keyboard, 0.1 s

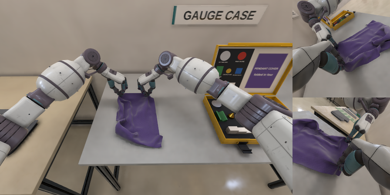R -5 539 580, -3 100 0, -100 -3 -4, 0, tips 19 42 151, 30 54 152, 4 57 152. L -163 522 569, 2 100 -1, -100 2 -3, 0, tips 22 -52 152, 31 -68 155, 6 -62 152. Base. Head 0 45. Camera 591, 0 70 71, 100 0 0

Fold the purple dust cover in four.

R> r7 L> r4
